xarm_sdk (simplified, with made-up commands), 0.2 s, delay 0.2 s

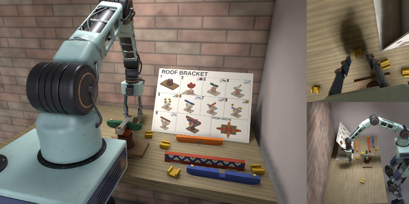R 623 60 62, -1 1 -100, -2 -100 -1, 55. Base. Camera -363 -284 524, 91 22 -35, 24 -97 0
arm.set_servo_cartesian([622.5, 59.6, 62.2, -179.7, 0.5, -1.3])
arm.set_gripper_position(339)
base.move(0.0, 0.0, 0.0)

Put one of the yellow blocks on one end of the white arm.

arm.set_servo_cartesian([625.3, 60.5, 31.2, -179.7, 0.5, -1.3])
base.move(0.2, 0.0, 0.0)
